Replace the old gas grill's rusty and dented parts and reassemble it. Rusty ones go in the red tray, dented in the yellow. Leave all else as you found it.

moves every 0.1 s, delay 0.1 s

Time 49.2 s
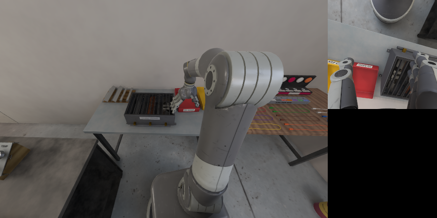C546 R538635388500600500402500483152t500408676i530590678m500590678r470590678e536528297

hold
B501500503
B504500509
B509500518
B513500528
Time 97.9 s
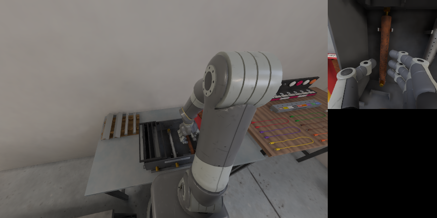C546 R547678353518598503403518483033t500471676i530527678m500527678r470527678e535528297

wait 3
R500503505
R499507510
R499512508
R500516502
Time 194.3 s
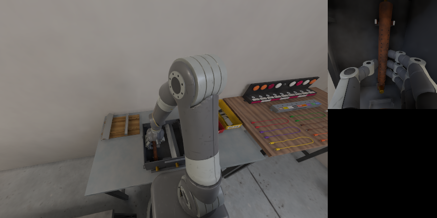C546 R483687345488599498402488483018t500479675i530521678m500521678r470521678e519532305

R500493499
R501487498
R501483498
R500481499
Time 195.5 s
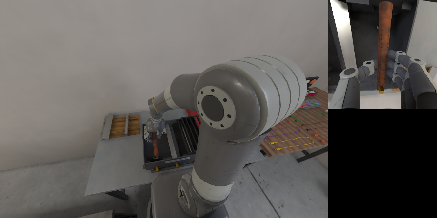C546 R485659344488599498402488483018t500479675i530520678m500520678r470520678e528524281

R532479506500496498500
R539487507500495497500
R544492508500495497500
R548494508500495497500
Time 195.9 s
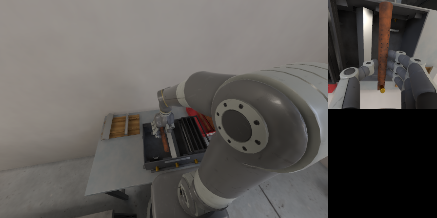C546 R501649347491600499403491477018t500479675i530520678m500520678r470520678e532523272

R551496509501494496500
R552497509501494496500
R551498509501494496500
R551499509501494496500
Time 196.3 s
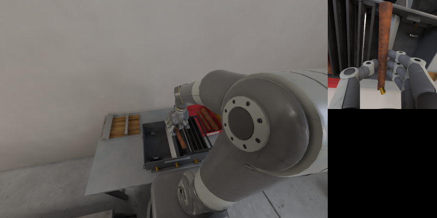C546 R523647351495600499405495468018t500479675i530520678m500520678r470520678e534523270

R552499509501495496500
R551500509501495496500
R547500508501495496500
R541500507501495497500
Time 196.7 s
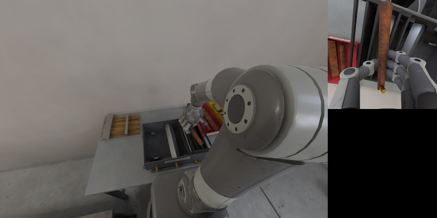C546 R543647354499600500408499461018t500479675i530520678m500520678r470520678e535523272

R530501505501496497500
R519501504
R508501502
R502500500
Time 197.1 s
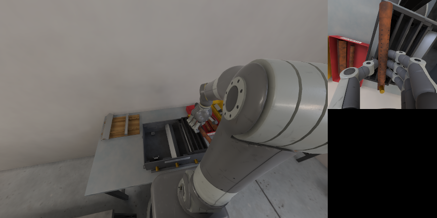C546 R558648357502600501410503456018t500479675i530520678m500520678r470520678e536523276

hold
hold
hold
R501506501499499502500
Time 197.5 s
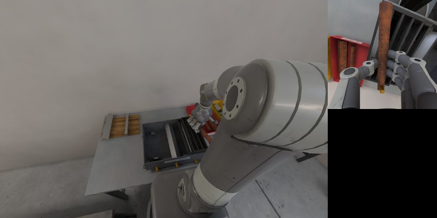C546 R558648357503600501410503456018t500479675i530520678m500520678r470520678e536523276

R502512501498500504500
R502513501499500504500
R501510500500500502500
R500507499
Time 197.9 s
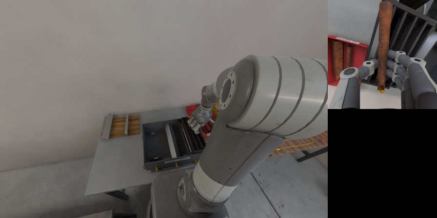C546 R558653357498600500411498455018t500479675i530520678m500520678r470520678e537524281

R499506499t500518492i500489496m500489496r500488495
R500504500t500506498i500496499m500496499r500496499
R500502500t500499500i500501500m500501500r500501500
Rt500498500i500502500m500502500r500502500
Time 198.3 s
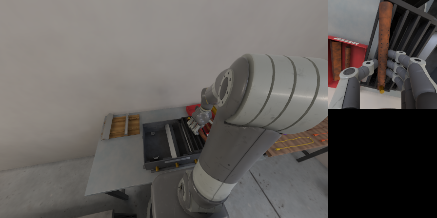C546 R558655357498600500410498456020t500478675i530521678m500521678r470521678e537524283

Rt500498500i500503500m500503500r500503500
Ri500503500
Ri500503500
hold
R500494500
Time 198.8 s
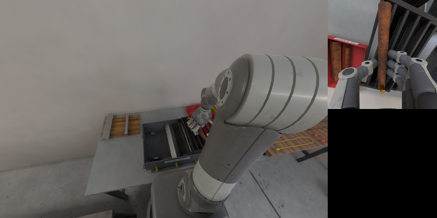C546 R558655357498600500410498456025t500475675i530523678m500524678r470524678e537524283

R500487500
R500482500m500501500r500501500
R500480500t500499500
R497479505501503500500t500498501
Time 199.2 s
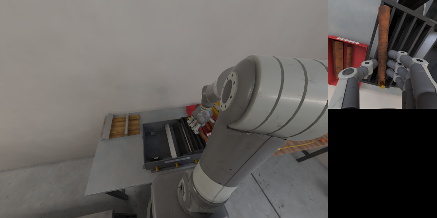C546 R558650357498600500410498456026t500475675i530524678m500524678r470524678e537524279

R493479512502507499500t500499501i500499501m500499500r500499500
R489486519502511498500m500499500
R486493524503514498500
R485498526504516498500
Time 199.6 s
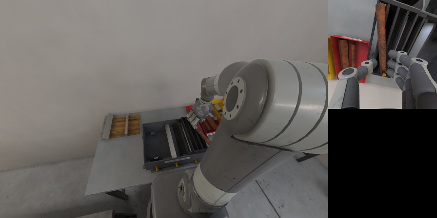C546 R555642362500600503406501465027t500474676i530524678m500524678r470524678e536523277

R486499525505516498500
R487502522504514498500
R489504519503512499500
R492507514503508499500
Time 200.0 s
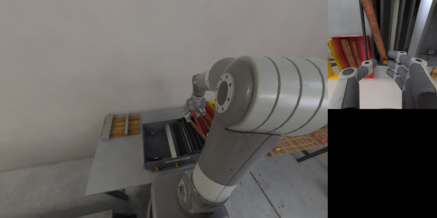C546 R549641373505600508401505488027t500474676i530524678m500524678r470524678e535524282

R495509508502504499500
R498507502
R500503501
hold
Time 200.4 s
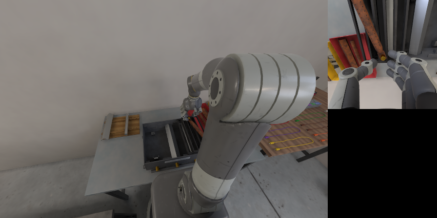C546 R547645377507599510400507496027t500474676i530524678m500524678r470524678e534525286

hold
hold
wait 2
R499505499
R499511499500499501500
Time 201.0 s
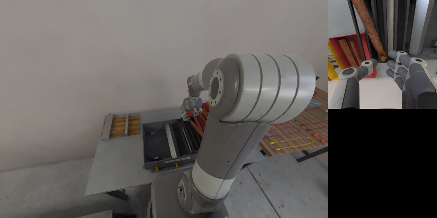C546 R547645377506599510400507496027t500474676i530524678m500524678r470524678e534525286

R499512500
R500511500
R500509499
R500506499t500505500i500495500m500496500r500495500
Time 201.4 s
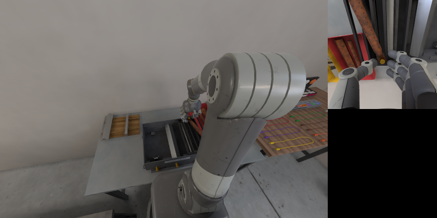C546 R547650377505599510400506495027t500474676i530524678m500524678r470524678e534525289

R500503500t500506500i500494500m500490500r500494500
R500502500t500506500i500494500m500495500r500494500
Rt500506500i500494500m500494500r500494500
Rt500503500i500499500m500499500r500498500
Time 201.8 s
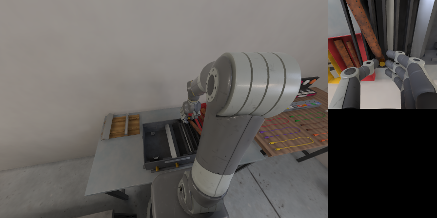C546 R547652377505599510400506495017t500478676i530519679m500518678r470519678e534526290

Rt500503499i500498499m500497499r500498499
Rt500505497i500498498m500496498r500498498
Rt500507497i500497499m500494498r500497499
Rr500498499
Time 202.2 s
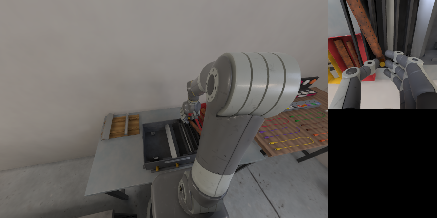C546 R547652377505599510400506495012t500481676i530515678m500517678r470515677e534526290

Ri500498500m500493498
R500494500r500499500
R500487500
R500483500r500499500
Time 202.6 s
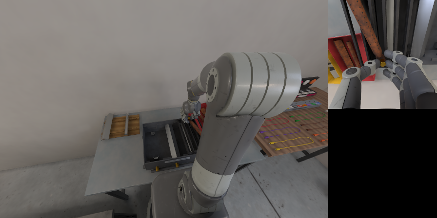C546 R547651377505599510400506495011t500482675i530513677m500517679r470513677e534526289

R500481500i500499500
R496477502
R489472504
R476477507
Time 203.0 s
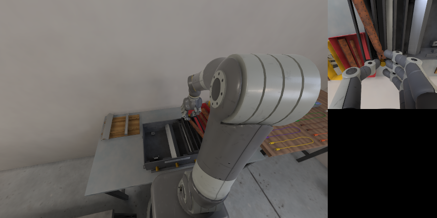C546 R546642377505599510400506495011t500482675i530512677m500517679r470512677e534525284

R464486512500501500500
R454493516501502501500
R450497517501502501500
R449498516500502501500
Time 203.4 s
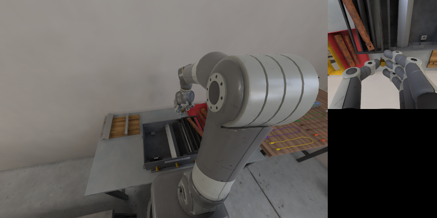C546 R531635382505599511400506497011t500482675i530512677m500517679r470512677e532525285

R449499517500502501500
R448500517501502502500
R448501517501502502500m500492498
R449501517
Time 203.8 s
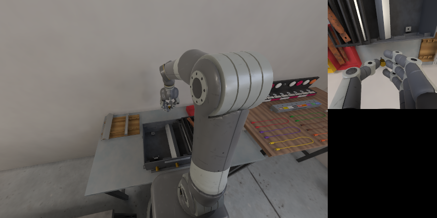C546 R508634389504599511400504500011t500482675i530512677m500517679r470512677e527527294

R449502517501501501500
R448503517501502502500
R448504516501502502500
R449505517501502501500
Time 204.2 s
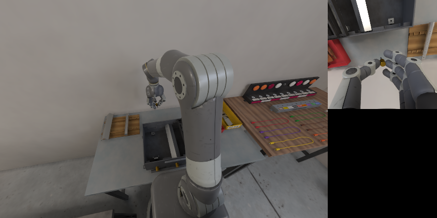C546 R485635397503599511400503503011t500482675i530512677m500517679r470512677e519532304

R449507517501502501500
R449508517501502502500m500491497r500499500
R450510516
R450512516501501501500
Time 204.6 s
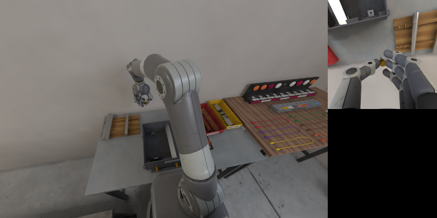C546 R462638405502599511400502507011t500482675i530512677m500517679r470512677e508540315

R450514516501502501500
R451517516501502502500
R453520516501502502500
R456524516
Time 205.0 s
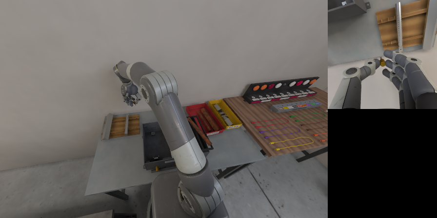C546 R440644412502599512400500509011t500482675i530512677m500517679r470512677e495553326

R458529515501501501500
R462536513501501502500
R468541511502501502500
R478543508
